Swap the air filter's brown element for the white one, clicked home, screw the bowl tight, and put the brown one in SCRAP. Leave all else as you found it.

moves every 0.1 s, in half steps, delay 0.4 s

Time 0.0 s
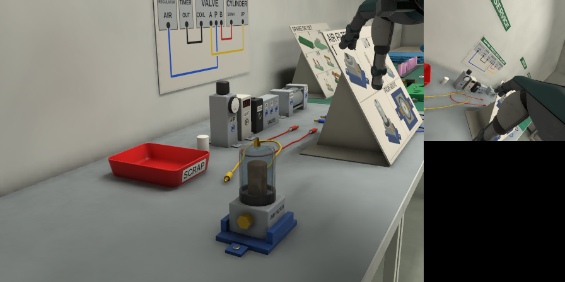C516 R564523428488589545486454587096t515488623i521606624m504606625e566426441

hold
R486500497495496504500
R462502490492490510500
R434504479484484516500
R409506466477478521500
R397504454471476523500
R395504442469476524500
R401502431466476520500
R407502421463476516500
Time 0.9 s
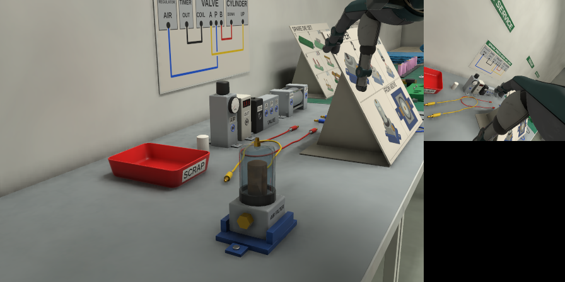C516 R555523425477590536482459590096t515488623i521606624m504606625e558424440

R415500414464478512500
R423500409466478508500
R438498415469482506500
R455498429476486502500
R473498453484492500500
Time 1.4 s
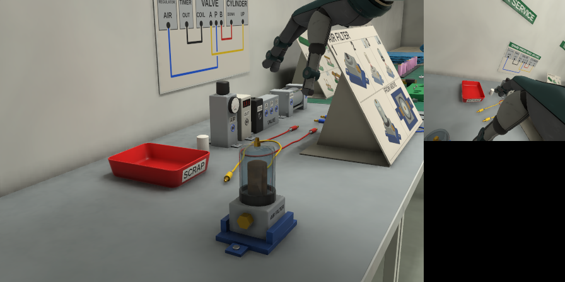C516 R529524407457590503468482593096t515488623i521606624m504606625e528416424

R489500478493496501500
hold
hold
Rt503501501i500503499m500503500
Rt499512501i502510495m500517495
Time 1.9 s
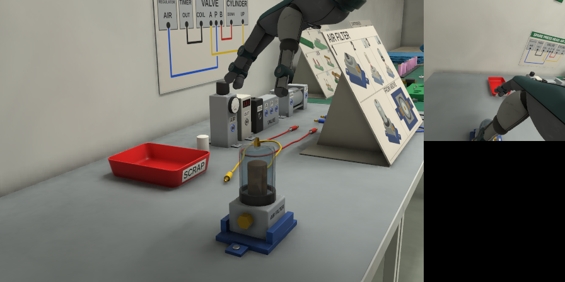C516 R517524389455587479458500591096t515488623i521606624m504606625e510409404

Rt498522502i502508496m500520493
R500500500t498532502i502508496m500520492
Rt500530500i501508496m500514494
Ri501508496m500510496
Ri501508496m500507497
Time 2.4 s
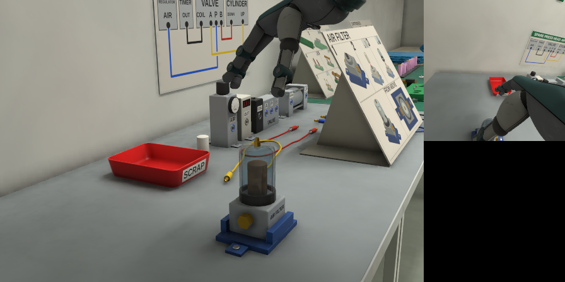C516 R516524389455587478457500590096t516495624i522610622m504616623e510409403

Ri501508495m500506497
Ri501508495m500506497
Ri501507495m500505498
Ri501508495
Ri500507495
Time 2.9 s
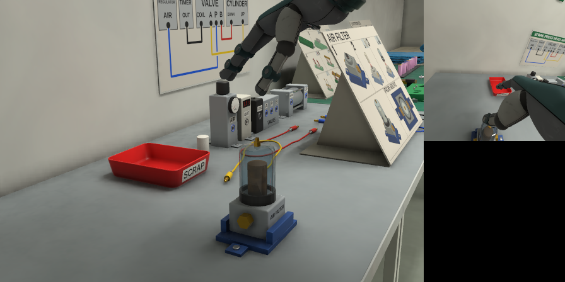C516 R516524389455587478457500590084t515528625i524618619m504637615e510409403

Ri500507495
R500500500496502500500i500507495
R497498496482514499500i501507495
R494498494464530498500i501506495
R490496492443550496500
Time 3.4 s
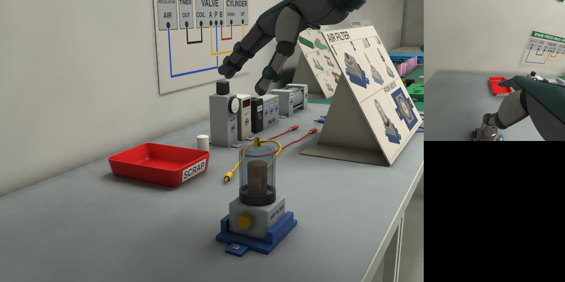C516 R516524389455587478457500590091t515529625i524626614m504643612e510409403

R489496491430568493500t500501499i500503497
R487498495429578488500t500500499
R485500498434584484500
R485502503441588479500
R485506506448592474500t500501500i500503497
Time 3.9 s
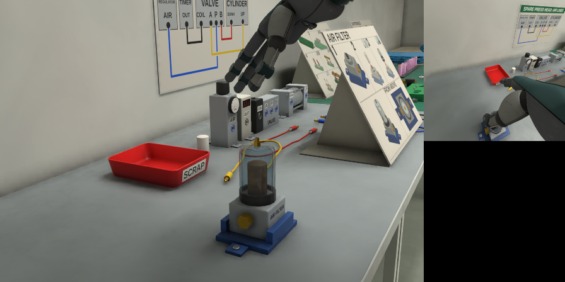C516 R515523387449579466482529594095t515529625i525634607m504642612e509402401

R488514509456596468500t501502500
R489526512466598467500
R491548511476588473500
R496566511486576481500
R499572511492558489500
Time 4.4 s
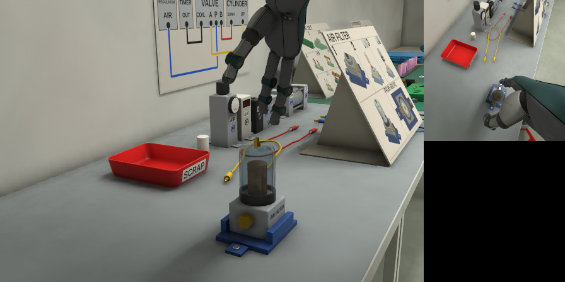C516 R510524387434571473552568552093t515529624i525633608m504642612e510384393

R500570509498544495500
R502564505498534499500
R501554503500526500500
R501532503500516500500
hold
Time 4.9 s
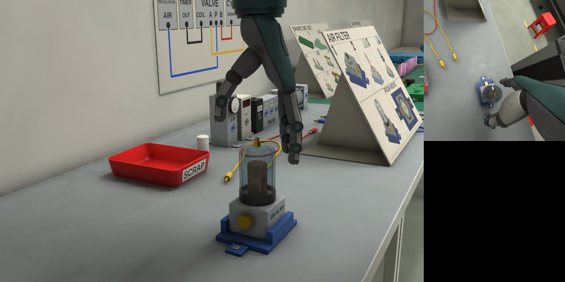C516 R509539390440580505580560494092t516531624i524633608m504642612e507390390

hold
hold
Rt500479501i499495504m500493504
Rt499493500i498486510m500484510
Rt500514498i498486510m500482511
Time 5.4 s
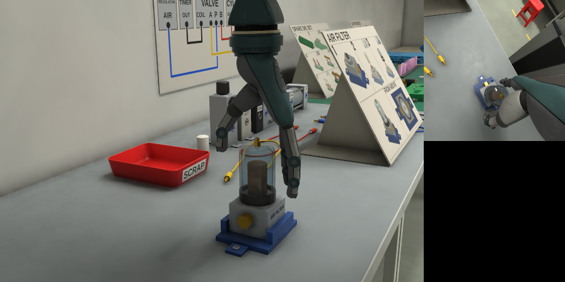C516 R509548392442580514578560481092t516531624i524633608m504642612e504401391

Rt502531495i498486508m500484508
Rt503531493i500499501m500490504
Rt505529489i498487506m500493501
Rt505524489m500493501
Rt505527486m501492502
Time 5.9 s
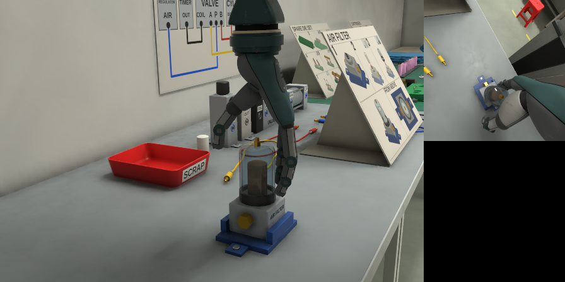C516 R510548392442580514578560481079t515530624i523622616m504626622e505401391

Rt505527485
Rt505528484
Rt504528483
Rt502527483i498486507
R503502499501496503500t501526484m501491503
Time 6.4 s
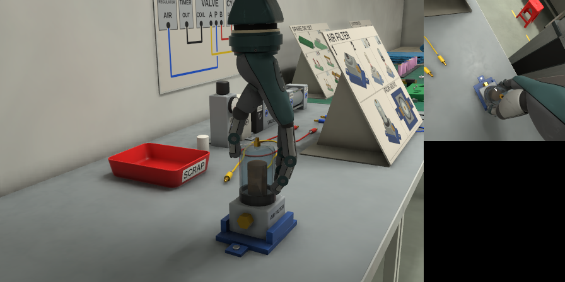C516 R509548392442580514578559481056t518551621i523622616m503622623e505401391

R503502495501480503500
R502502492500464500500
R504502489500452500500
R506502490501446503500
R508502490501442503500
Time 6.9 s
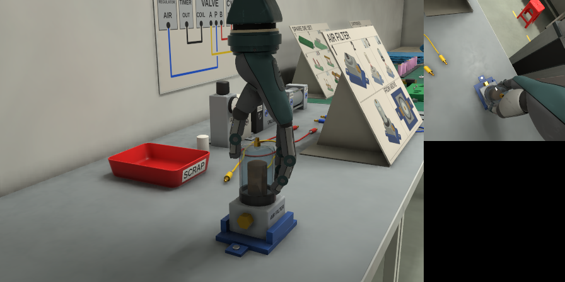C516 R509547392442580513578560483055t518553621i522623616m503623622e505401391

R509502489501438503500
R512502486501420503500
R517502486501400503500
R521502487501386503500
R525502489501378503500
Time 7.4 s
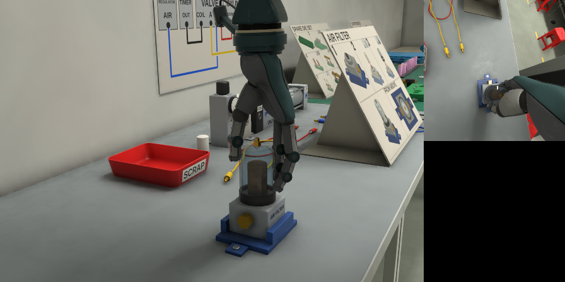C516 R509548388442581487579559517054t521553621i519623615m501621623e505401392

R528502495499374502500
R528502499500376500500
R527502506500376500500
R525502512500374500500
R523502517500374500500
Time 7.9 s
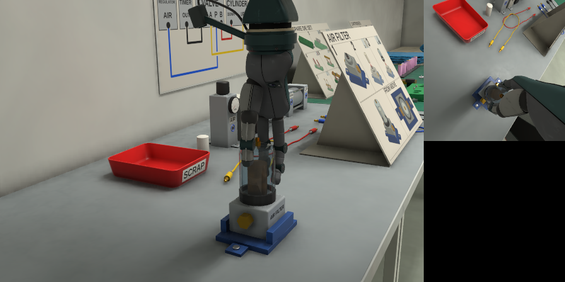C516 R515547383475580445534560573055t519553621i521623616m502622622e507401396

R518502521500376500500
R513502526501376498500
R508502527499376497500
R501502528499376497500
R496502528499374497500
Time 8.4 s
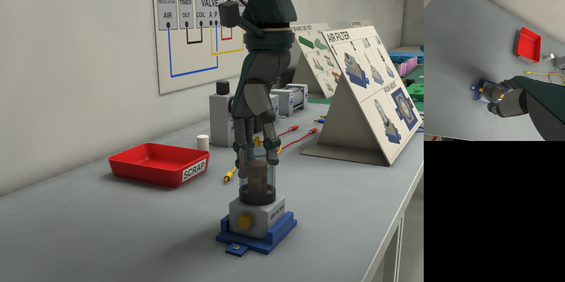C516 R523547385537580453450560563055t519553621i522623616m502622622e509401400

R490502526499374497500
R486502524499376497500
R482502520499376497500
R478502515499376497500
R476502510499376497500
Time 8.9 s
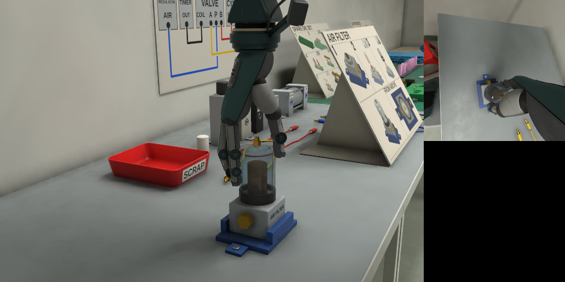C516 R525547393558580512421559485055t519553621i522623616m503622622e509400400

R475502504499374497500
R476502498501374498500
R476502494500376500500
R479502488500376500500
R482502483500380500500
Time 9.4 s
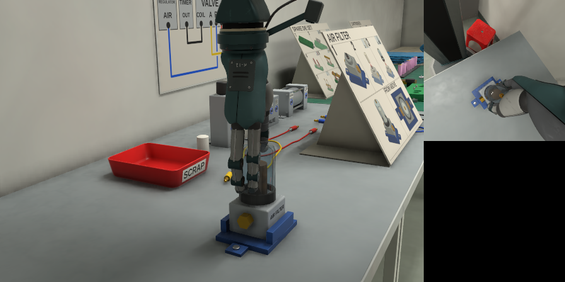C516 R519547399516580558478560423055t519553621i522624615m502623622e507400395

R488502484500400500500
R493502487501426503500
R498502492501460503500
R500502496501484503500
hold
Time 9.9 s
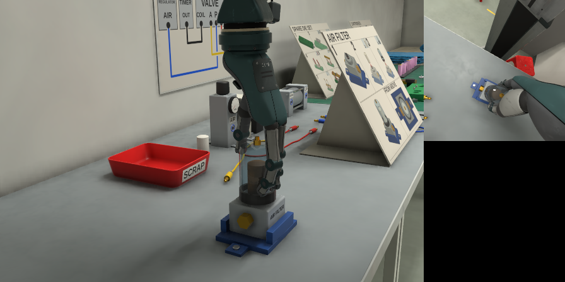C516 R511547396458580542557559443055t518553621i522623615m502623622e505400391

hold
Rt498501500i501503498m500510496
Rt493474505i502508493m500519489
Rt493472506i503507495m500519489
Rt496474505i502509493m500515489
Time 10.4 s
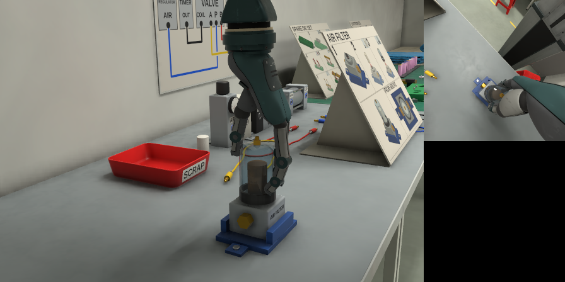C516 R510547394449581530569559459055t518553621i522623615m502623622e505400391

Rt500484500i501507494m501506496
Rt502497498i500503496m502501500
Rt502502498m502498503
Rt502504499i501502498
hold
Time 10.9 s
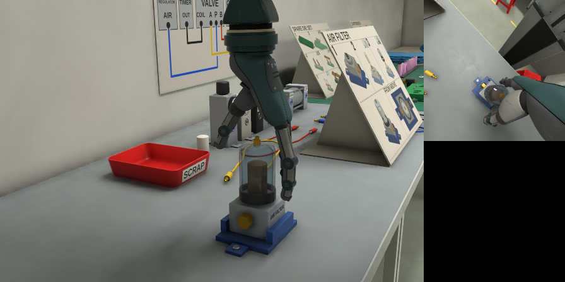C516 R510547394448580531569560459096t512526627i525633608m502644610e504401391

hold
R503500504500524500500t500499500
R507500508500554500500
R512500511500584500500
R516500511500606500500t500499500
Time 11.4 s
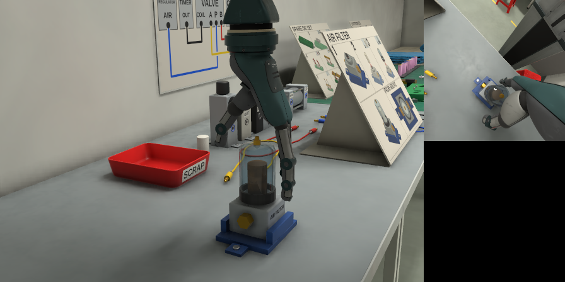C516 R510547394448580531569560459096t515527625i525633608m504643612e504401391

R520500509500616500500t500499500
R521500507500620500500t500499500
R521500503500622500500t500499500
R522500498500622500500t500499500
R521500491498620499500
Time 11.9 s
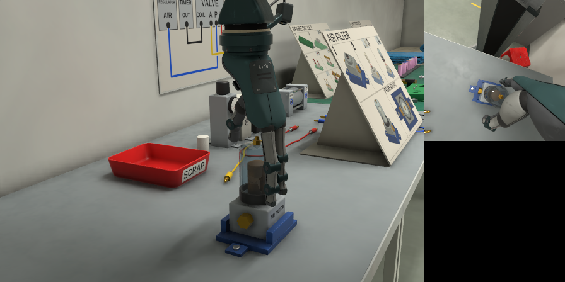C516 R514547397477580556530560426096t515526625i525634608m504643612e505400391

R518500487498620499500
R516500484500622500500
R512500482500622500500
R507500479500620500500
R503500479500620500500
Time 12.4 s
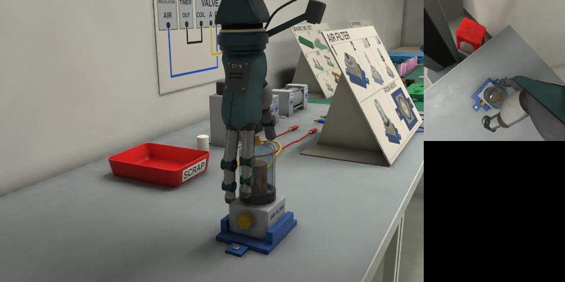C516 R521547396538580547450560438096t515525625i525634608m504643612e506400395

R497500480500620500500
R495500481500622500500
R489500483500622500500
R487500486500620500500
R484500489500620500500
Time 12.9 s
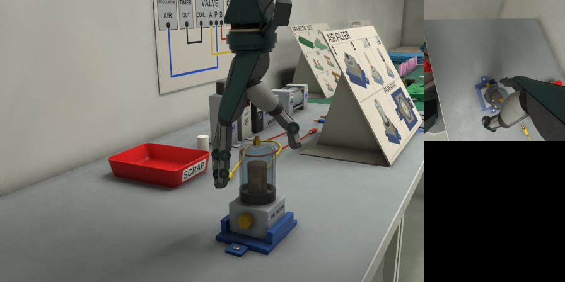C516 R524547389559580489422560515096t515524625i525634607m504643612e508400398

R482500492500622500500
R479500497500620500500
R479500500500620500500
R481500505500622500500
R483500511500622500500
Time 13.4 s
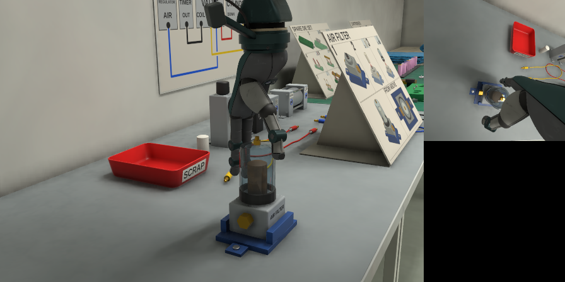C516 R519547383519580443476560576096t515524625i525634607m504643612e509401399

R485502515502620501500
R486502517502620501500
R491500520500620500500
R496498520500616500500
R500500516500594500500
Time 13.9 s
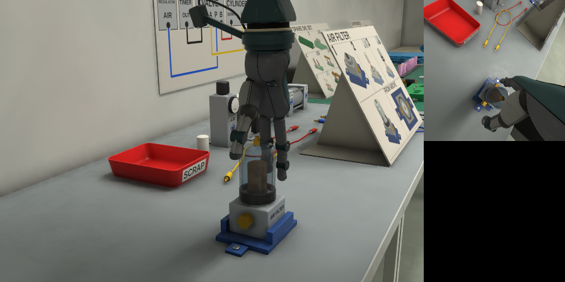C516 R512547385459580456556560558096t515524625i525634607m504643612e507401396

R502500513500570500500
R502500508500538500500
R501500503500514500500
hold
R500500500
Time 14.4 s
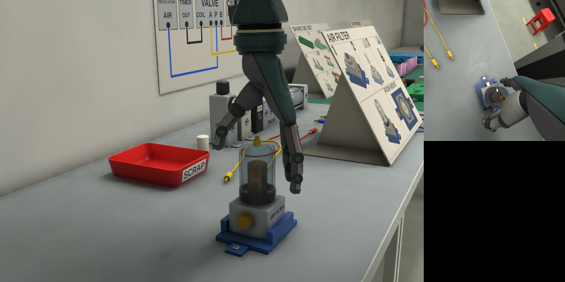C516 R510548392440580508579560489096t515524625i525634607m504643612e505401392

Rt501483500i499495504m500493504
Rt500487500i497486510m500484510
Rt499507500i497487509m500482510
Rt501529499i498485509m500484508
Rt502533496i500501500m500489504
Rt504532493i499489505m500491502
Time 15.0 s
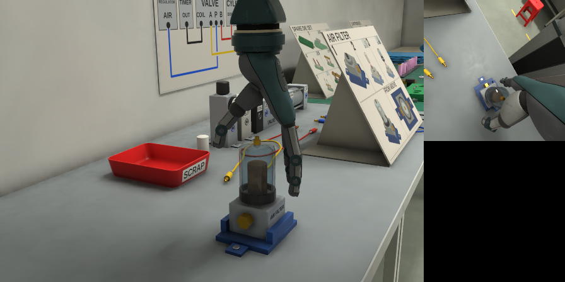C516 R510548393442580515577560480096t515521625i525633608m504642613e505401392

Rt503521492i498483507m499490502
Rt504519491m499488503
Rt505524487m500485503
Rt505530484m501483504
Rt504529484m502482504
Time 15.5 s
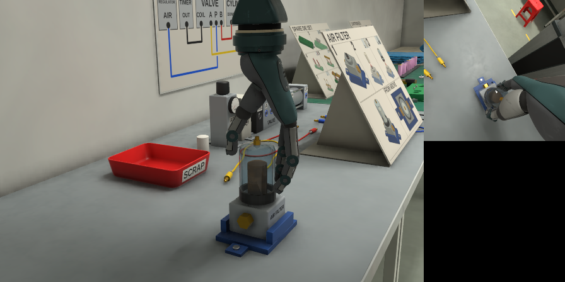C516 R511548392442580515578560480060t516545623i523618619m504622623e505401392

Rt501529484i498485506m502483504
Rt500529484
R495498502503496504500t499529483
R494498499503476504500
R494498494503448504500
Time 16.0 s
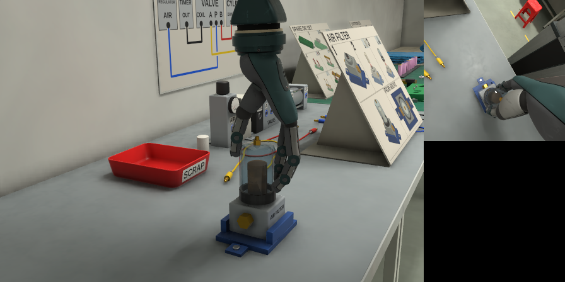C516 R511548392443581514578559480055t518547623i523616620m503618624e505401392

R497498489502418505500
R499498486500394504500
R503498483500382504500
R507498483500380504500
R511498488502380505500
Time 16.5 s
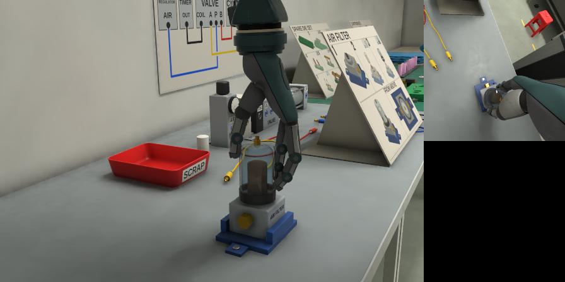C516 R511548391441581500581559499055t515547623i523616620m503618624e505401393

R515498490500378504500
R517498494501378503500
R520498497501378503500
R520498502499378502500
R519498506500378500500
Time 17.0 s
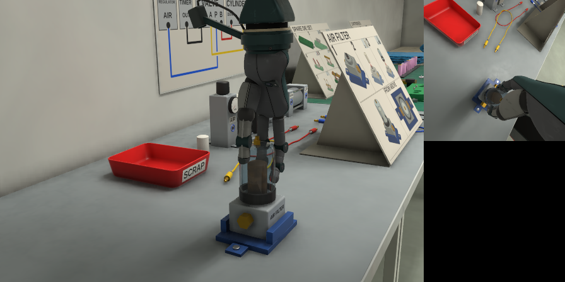C516 R513547385470580448542560568056t515546623i522616620m502618624e507401397

R516498511500380500500
R515498515499380497500
R511498518499380497500
R507498520499378497500
R504498521499380497500
